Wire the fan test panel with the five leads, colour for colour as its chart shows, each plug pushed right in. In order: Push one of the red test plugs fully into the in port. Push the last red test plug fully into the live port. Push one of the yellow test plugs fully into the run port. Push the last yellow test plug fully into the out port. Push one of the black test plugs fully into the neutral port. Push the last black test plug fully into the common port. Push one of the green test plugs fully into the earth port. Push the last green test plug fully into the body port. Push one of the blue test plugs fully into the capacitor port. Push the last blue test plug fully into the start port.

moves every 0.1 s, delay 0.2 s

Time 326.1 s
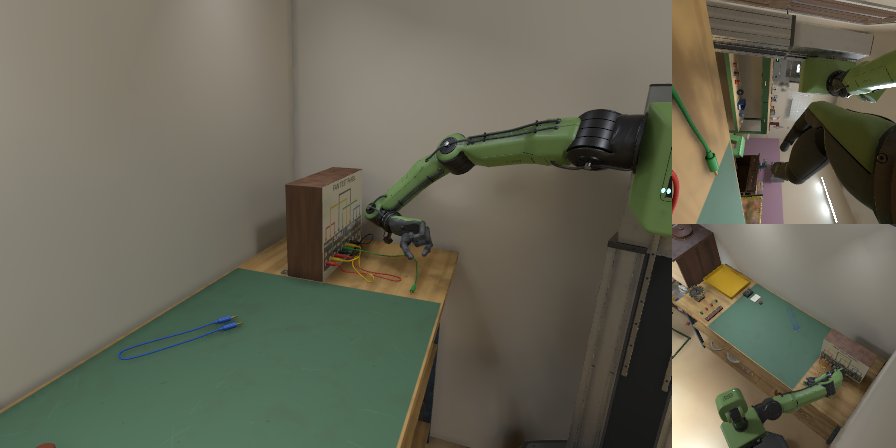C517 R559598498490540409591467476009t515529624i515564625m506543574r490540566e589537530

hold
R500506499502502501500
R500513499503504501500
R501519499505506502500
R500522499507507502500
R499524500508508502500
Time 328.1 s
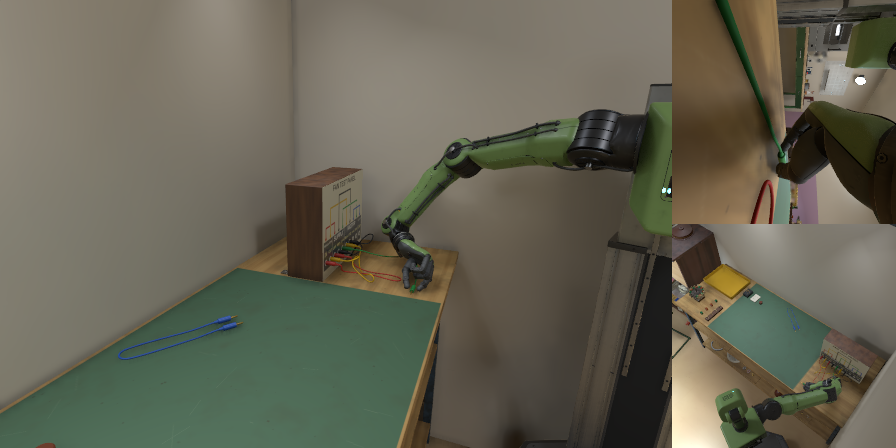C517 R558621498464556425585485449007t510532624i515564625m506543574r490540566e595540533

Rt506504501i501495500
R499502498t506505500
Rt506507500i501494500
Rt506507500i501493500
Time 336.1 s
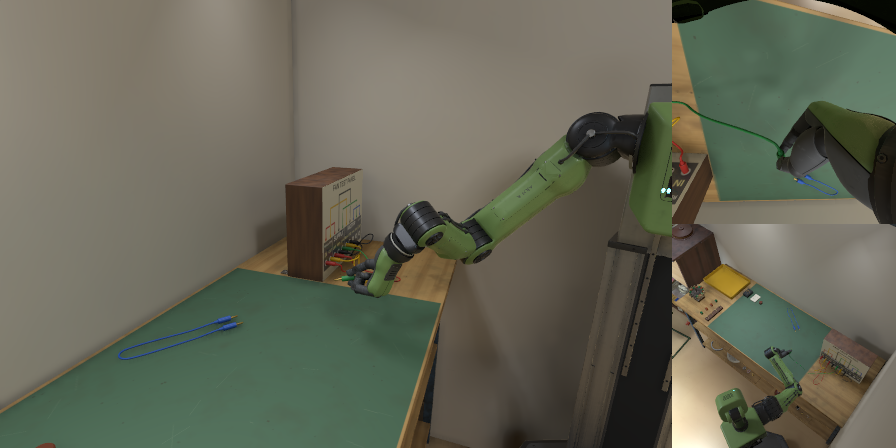C517 R514596457430527566502593463000t511538624i516559626m507545566r490543558e588584483

B500500450
R500500501 B500500441
R500499501 B500500432
B500500426
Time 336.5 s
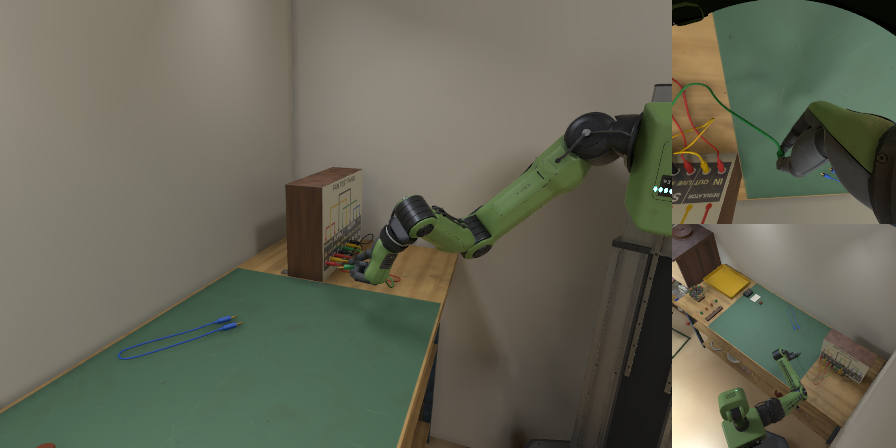C517 R517596481440527575496593463000t511538624i516559626m507545566r490543558e593584496

B500500421
B500500419
B500500418
B500500420
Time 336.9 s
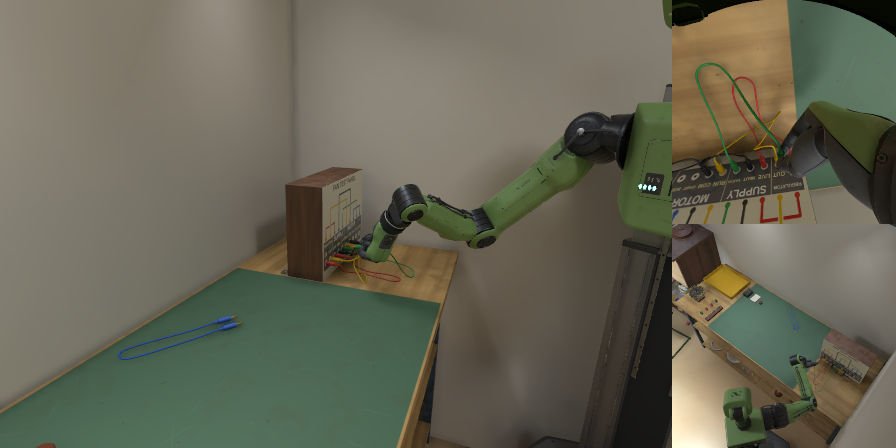C517 R528596517457527586488593465000t511538624i516559626m507545566r490543558e606584515

B500500425
B500500432
R500500500500500499500 B500500440
B500500450
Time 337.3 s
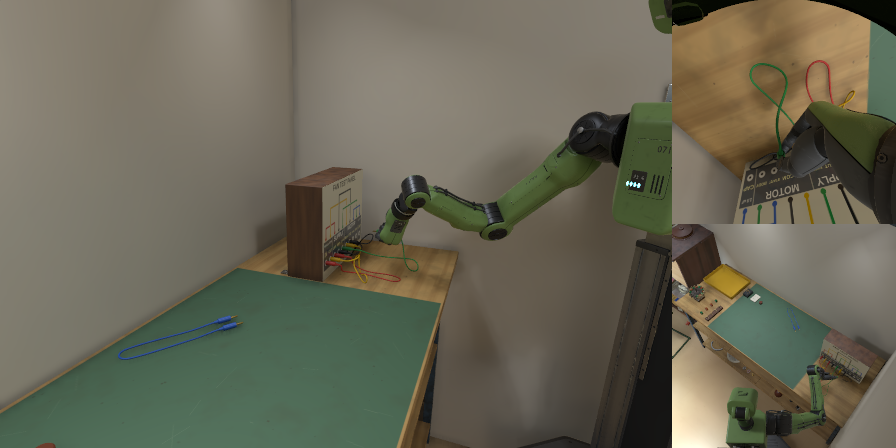C517 R547596549477527594481593468000t511538624i516559626m507545566r490543558e623584530

R500500499 B500500461
B500500474
Rt501507498i501491497r500499501 B500500487
R499499499
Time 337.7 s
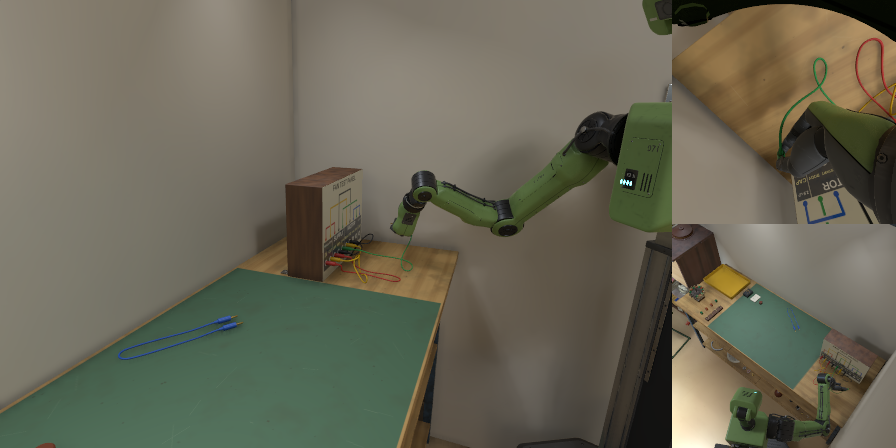C517 R559596564488527595479593470000t512538624i516559626m507545566r490543558e631584536

hold
hold
hold
R497499494499498500500
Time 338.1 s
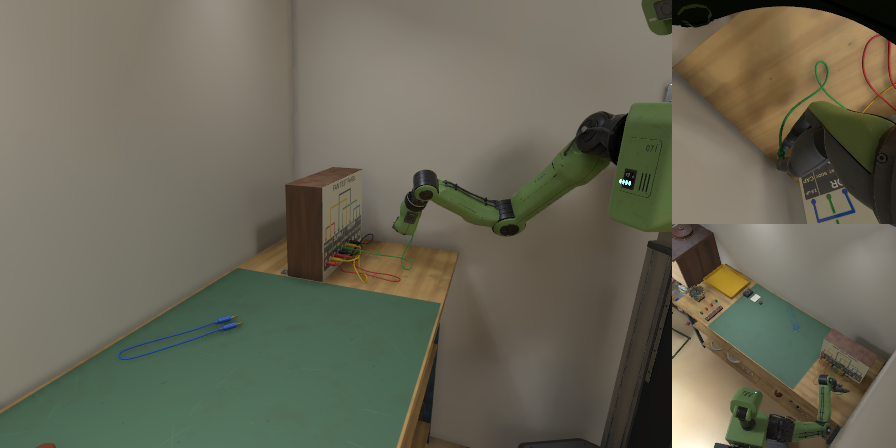C517 R560596565489528596478593471000t511538624i516559626m507545566r490542559e633584537

R494499487498495500500
R491498480498492500500
R489497476497491500500
R486496471496489500500
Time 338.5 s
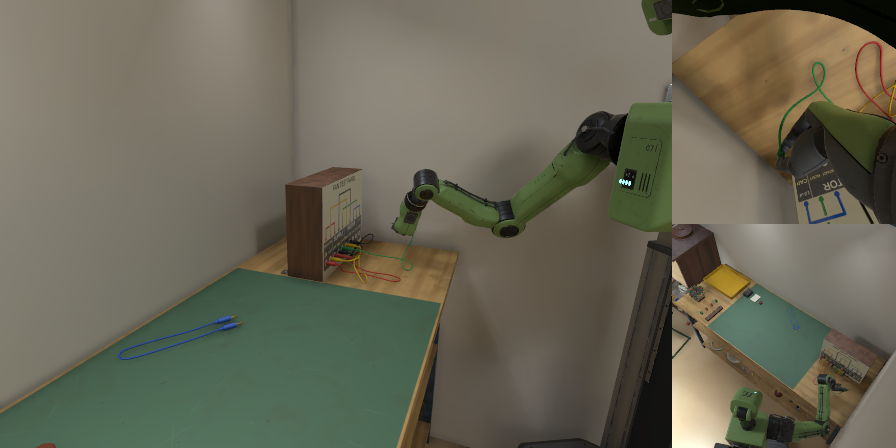C517 R558596562485529594480593468000t511538624i516559626m507545566r490542559e632585536

R484495467496487500500
R482495460496483500500
R480494456496482501500
R482496460496484501500
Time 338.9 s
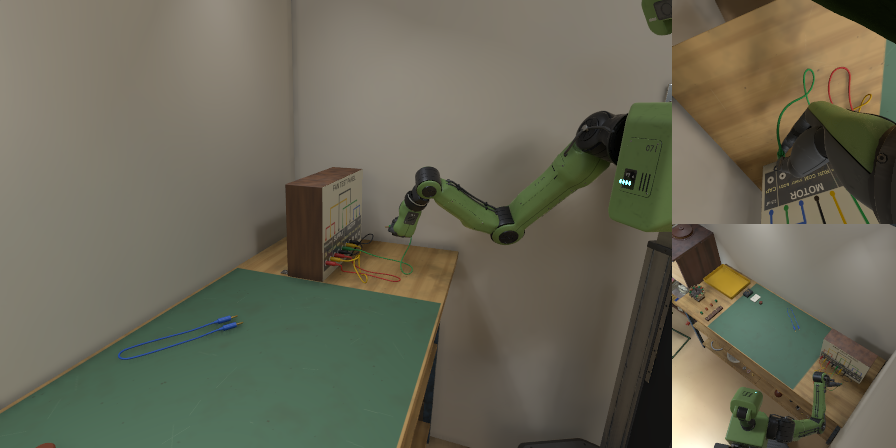C517 R551594547466535588487590459000t511538624i516559626m507545566r490542559e627589527

R486497469497488501500
R491499481498492501500
R495500488499495500500
R494500485499494500500
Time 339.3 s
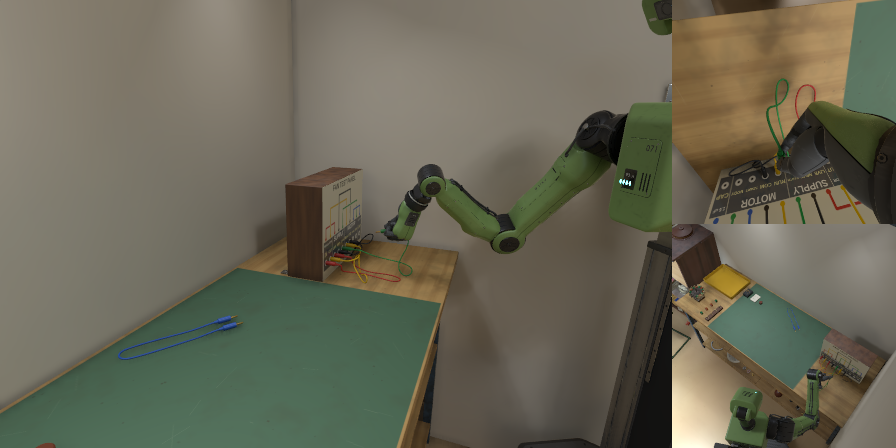C517 R544593534451538579493588454000t511538624i516559626m507545566r490542559e624591519

R490499476498491501500
R484498465497486502500
R481499458497483502500
R483500462498485501500
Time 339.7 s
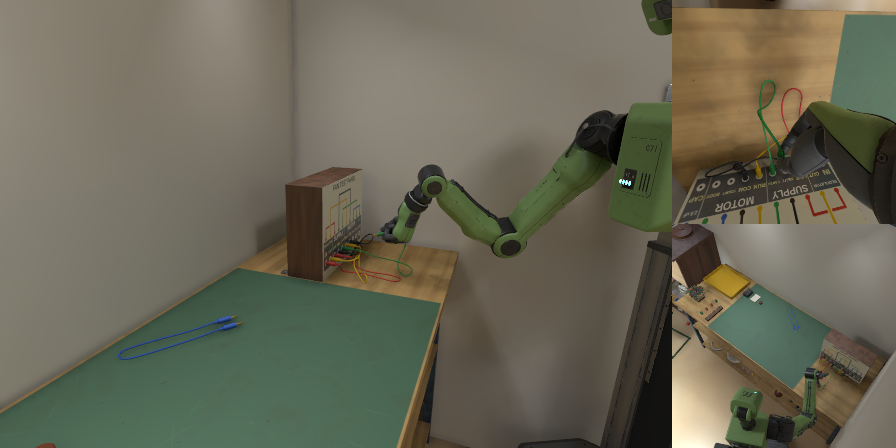C517 R541593526443539572498587451000t511538624i516559626m507545566r490542559e623592514

R488500473499489501500
R492500484499493501500t502508498i502491498
R495501489499496501500t502507498i501492498
R493501483499494501500
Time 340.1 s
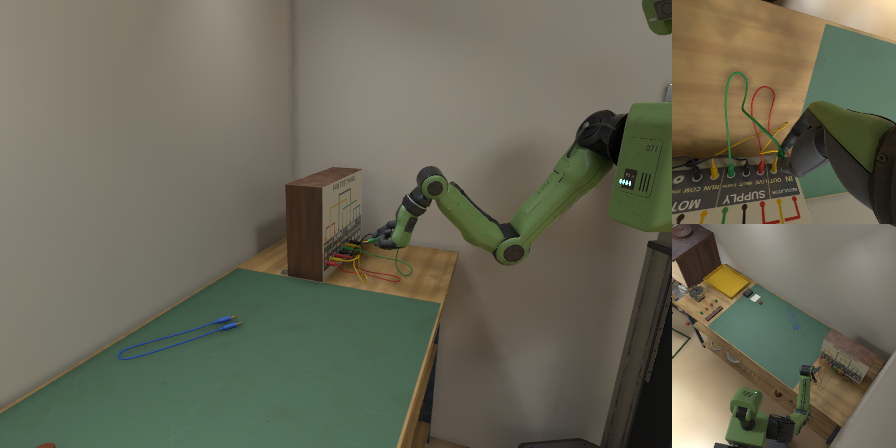C517 R534593513429539559506586450000t511538624i516559626m507545566r490542559e620593504

R488501473499490501500
R482502462499485501500
R480503456499483502500
R481503458499484502500
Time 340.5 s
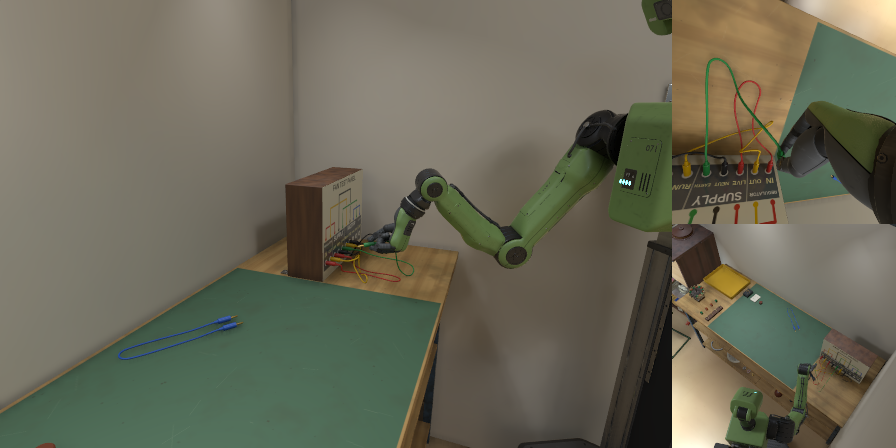C517 R528593502421539548512586450000t511537624i516558626m507545566r490542559e618593496

R484503464500486502500
R487503469500488501500t502508498
R489502473500490501500
R492501478500493501500
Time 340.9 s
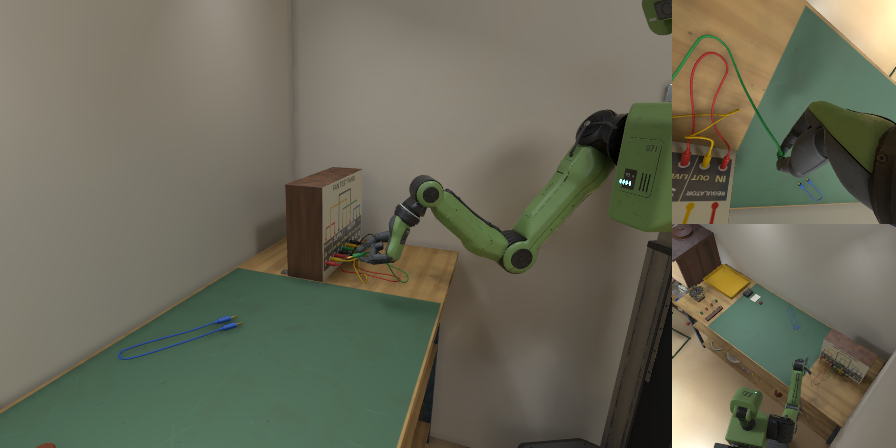C517 R521594487413537533519586452000t511537624i516558626m507545566r490542559e616592488

R494501484500495501500
R497500491500497501500
hold
hold
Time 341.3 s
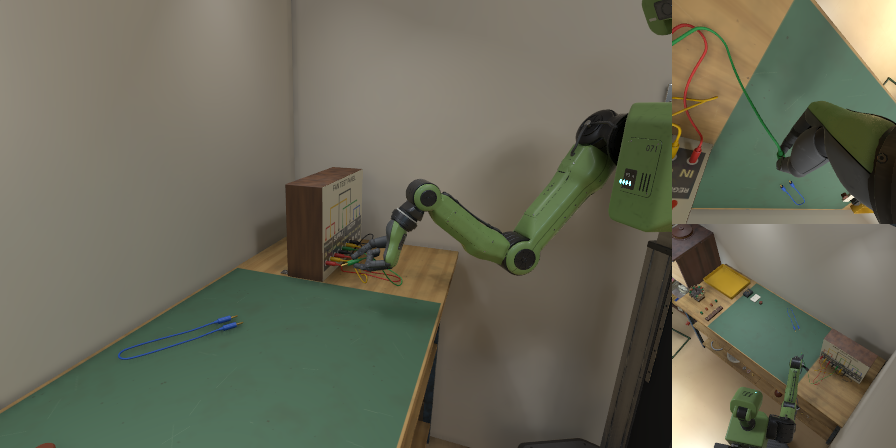C517 R518595479410536524522586454000t511537624i516559626m507545566r490542559e615591482

hold
hold
hold
R501501500
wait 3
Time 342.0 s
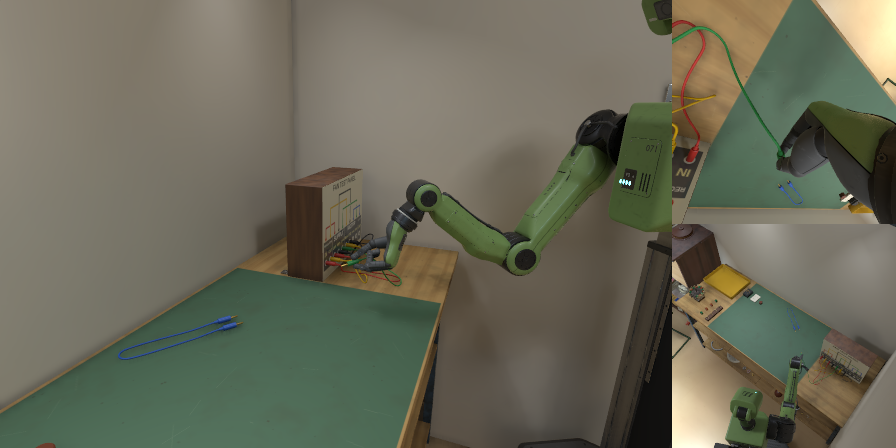C517 R518595479410536524522586454000t511537624i516559626m507545566r490542559e615591481

B500500496
B500500487
B500500473
R500499502 B500500458
B500500445
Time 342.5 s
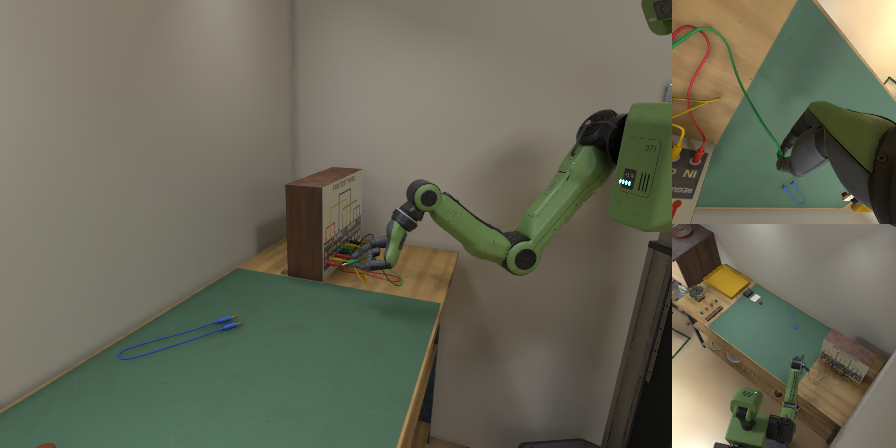C517 R519595484411536527521586454000t511537624i516559626m507545566r490542559e617591484

B500500435
R501500500 B500500428
B500500424
R501500501 B500500422
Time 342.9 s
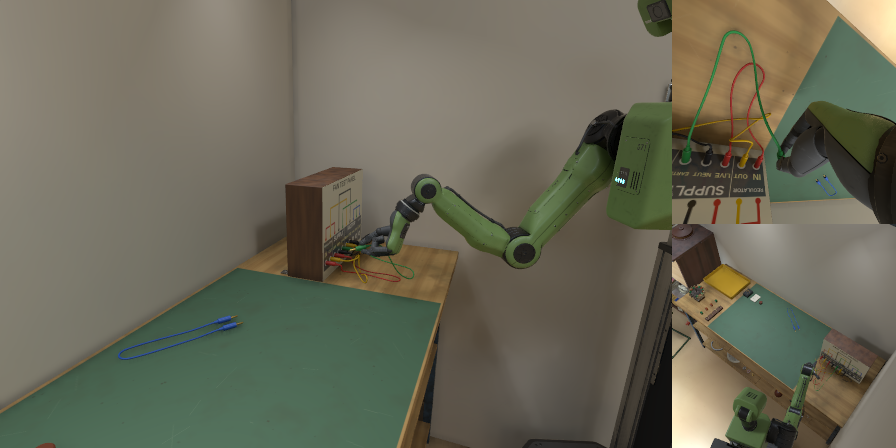C517 R526595509416536540513586451000t511537624i516559626m507545566r490542559e621591492

R500500501 B500500422
B500500426
B500500433
B500500443
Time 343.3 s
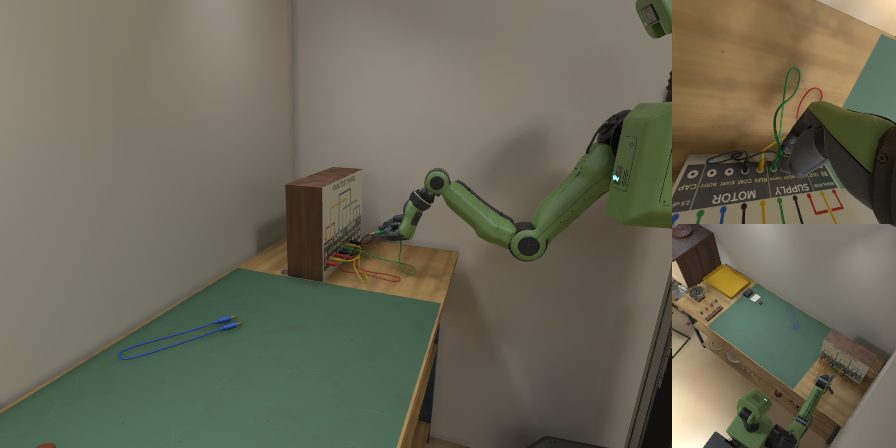C517 R544595543427536558502586450000t511537624i516559626m507545566r490542559e633591505

R500500499 B500500454
B500500468
R499500499 B500500482
hold
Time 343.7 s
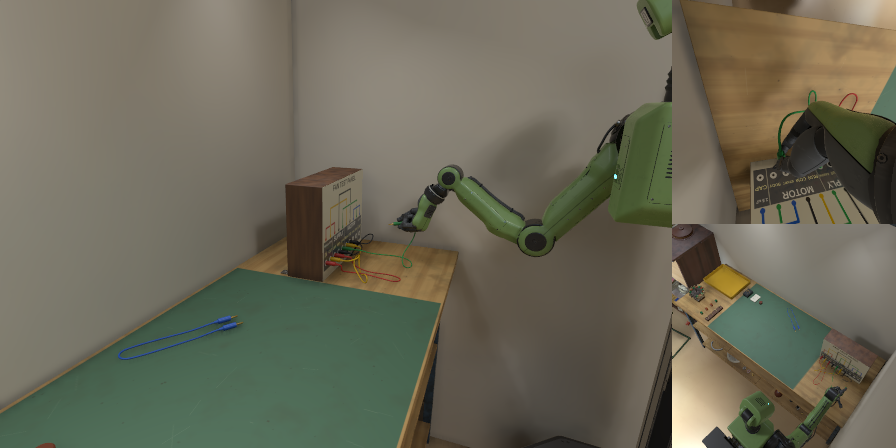C517 R560595563436536568494586450000t511537624i516559626m507545566r490542559e643591513

hold
hold
R500500500
hold
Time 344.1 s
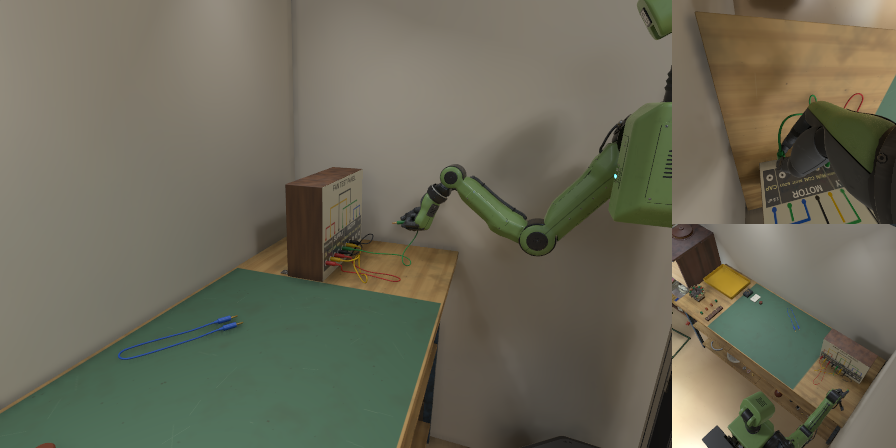C517 R562595565438536569493586450000t511537624i516559626m507545566r490542559e645591514

hold
R494501501499501501500
R488502502498502502500
R481504503497503504500
R477505502497504505500
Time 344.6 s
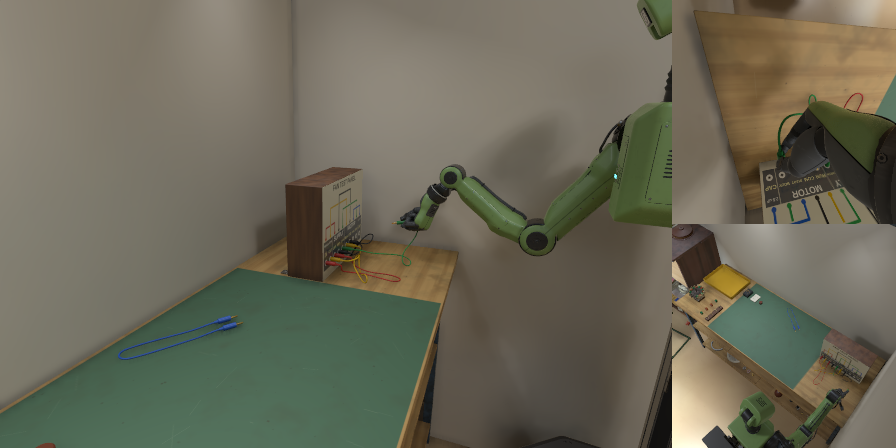C517 R562595565438536570493586449000t511537624i516559626m507545566r490542559e645591514

R475505502497504505500
R474505502496504505500t502509497i502491497
R474506501496504505500t502510497i502489497m500500499r500501499
R473507501496504505500t502511496i502488496m500500498r500501498
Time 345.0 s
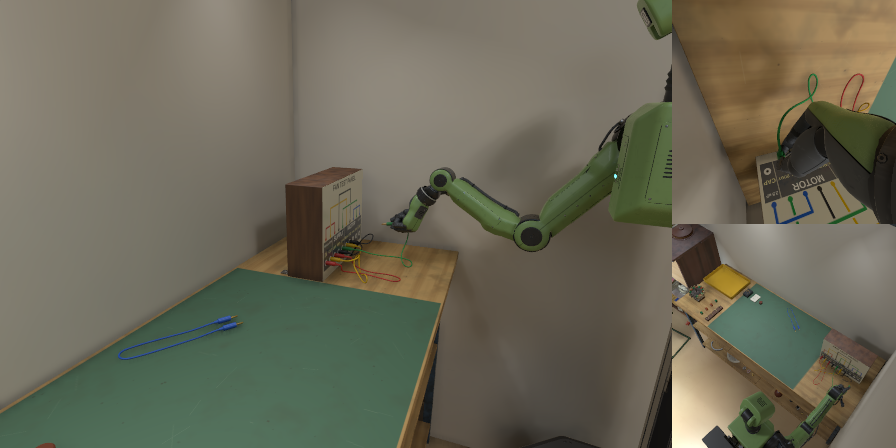C517 R553597567439535571485583447000t511537624i516559626m507545566r490542559e640588515

R476507503t502512496i502487495
R479506504499501502500t503514496i502486495
R486505504t503515495m500500499r500501499
R491503502t503510497i501490497
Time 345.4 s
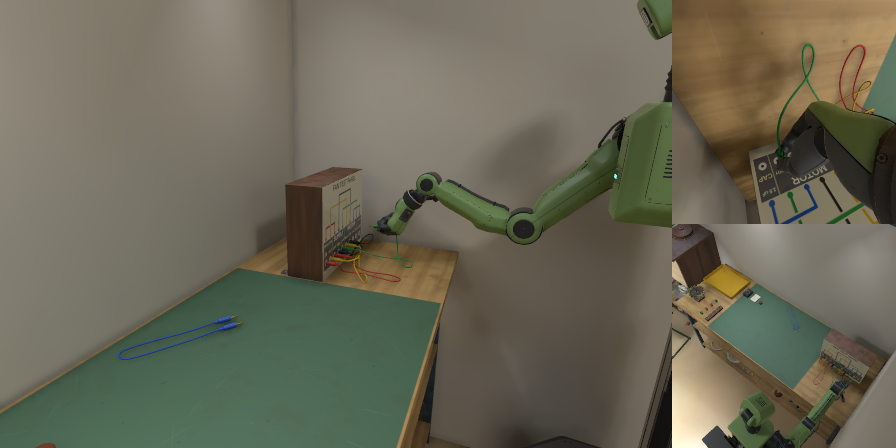C517 R542600568441535573477579444000t511538624i516558626m507545564r490543557e635583516

R496501501500500500500t503506498i501493498
R498500500t503507498m499500501r500499501
Rm499500502r500499502
hold
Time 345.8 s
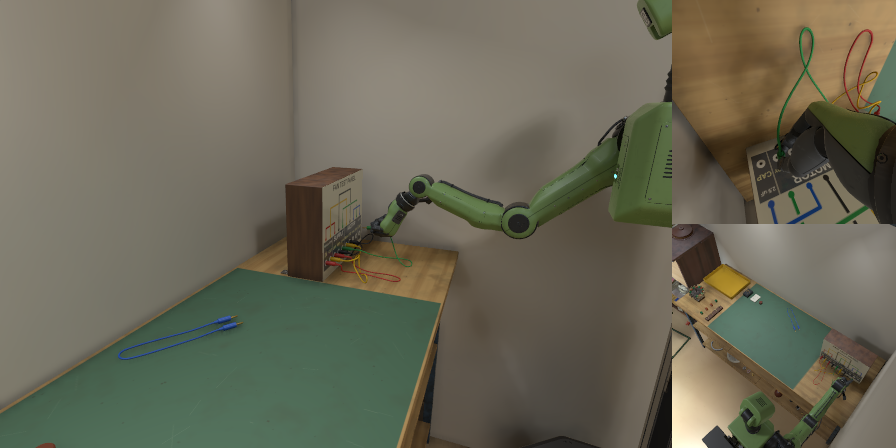C517 R538601570441534573476579444000t511538624i516558626m507545563r490544556e632580517

hold
R498501500
R496503502501499501500
R494506503503499502500
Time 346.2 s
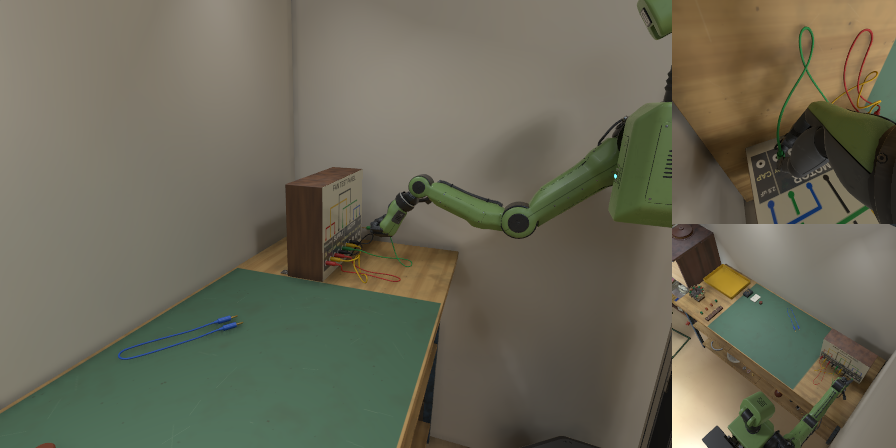C517 R538601570441534573476579444000t511538624i517559626m506545565r490543558e632580517

R494510503503499502500
R495512502502499502500t504507498i500492497m500499501r500499501
R497513501
R498513501
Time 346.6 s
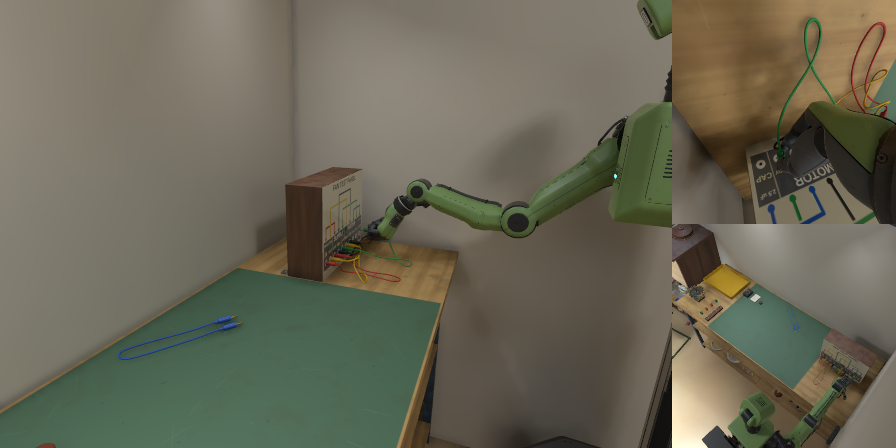C517 R535604571439531573475580446000t511538624i517558626m506545565r490543558e632580517

R498511501
R499507500
hold
hold
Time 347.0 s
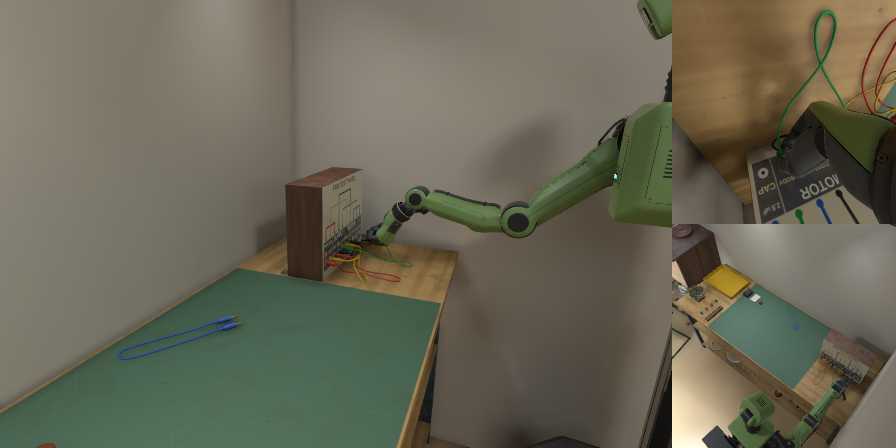C517 R534609571439530573475580446000t513537624i516558626m506544566r490542559e632580517

hold
R499501499499500500500
R498501499
R498501499
R497500500
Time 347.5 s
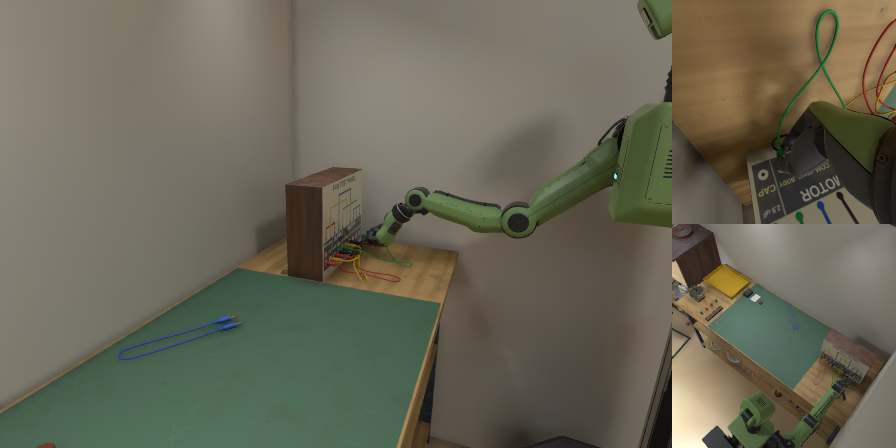C517 R534610571439530573475580446000t513537624i516558626m506544566r490542559e632580517

hold
R498499501
R498500501
R497499502
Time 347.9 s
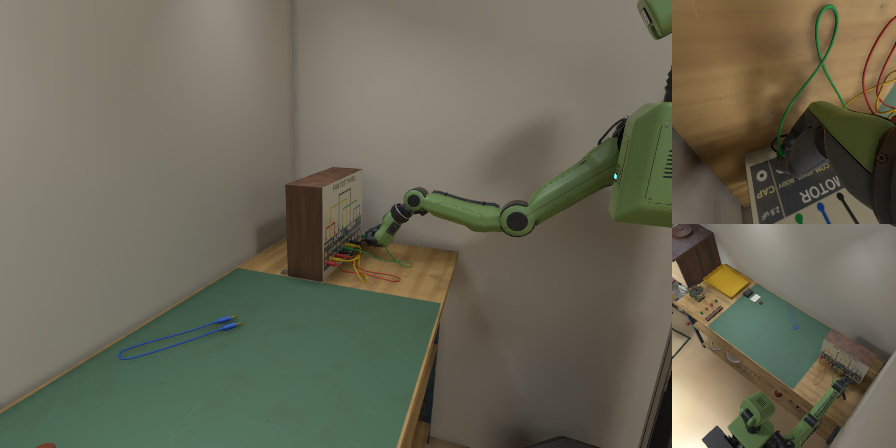C517 R533610571439531573475580446000t513537624i516558626m506544566r490542559e631579518

R497500502
R497500501
hold
hold
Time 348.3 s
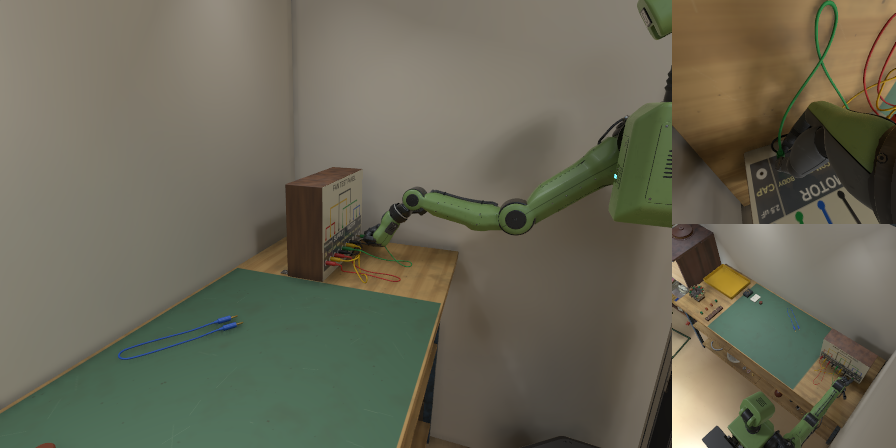C517 R532610572439530573475580446000t513537624i516558626m506544566r490542559e630578518

hold
R499500501500500499500t503512497i502488497r500500499
Rt503513496i502487496m500501498r500501498
R499500501500500499500
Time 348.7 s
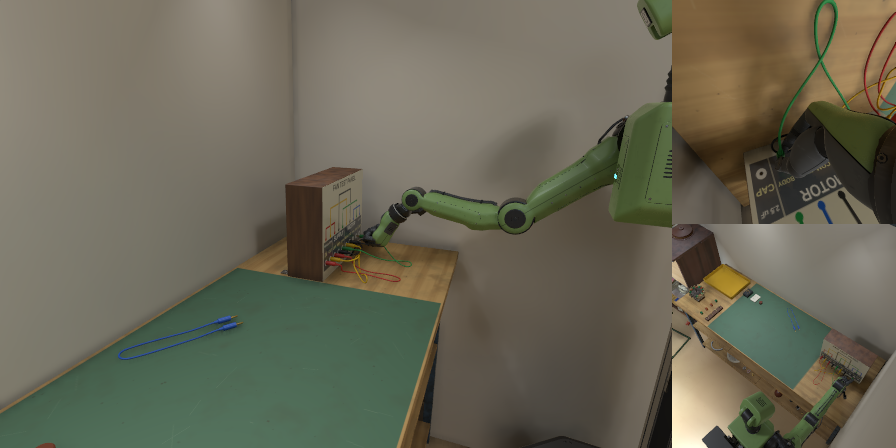C517 R532610572439531573475580446000t513537624i516558626m506544566r490542559e630577518

R499500500500499499500m500501498r500501498
Rm500500498
Rt503514496i503486495
Rt503517494i503483493
